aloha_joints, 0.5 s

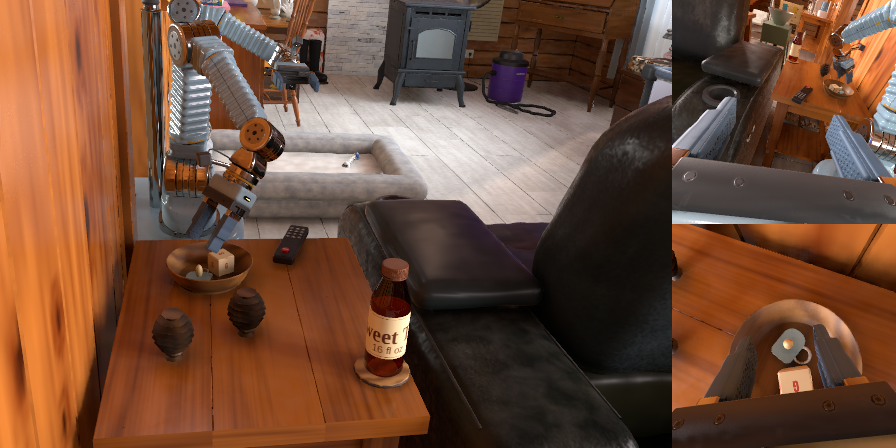R joints 95 -11 31 113 134 -62 107, 99 -619 93, -51 -32 -80, -53 85 1, 59. L joints -8 -9 -5 128 67 69 68, 364 50 251, 10 -98 -16, -99 -11 4, 94. Torso joints 235. Camera 102 -1776 645, 20 89 -40, 98 -18 7
[-0.134, -0.150, -0.091, 2.230, 1.173, 1.196, 1.181, 1.00, 1.665, -0.190, 0.538, 1.972, 2.338, -1.091, 1.861, 0.63, 0.235]

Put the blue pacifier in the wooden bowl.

[-0.134, -0.150, -0.091, 2.229, 1.172, 1.196, 1.183, 1.00, 1.674, -0.268, 0.528, 1.812, 2.449, -1.240, 1.674, 1.00, 0.235]
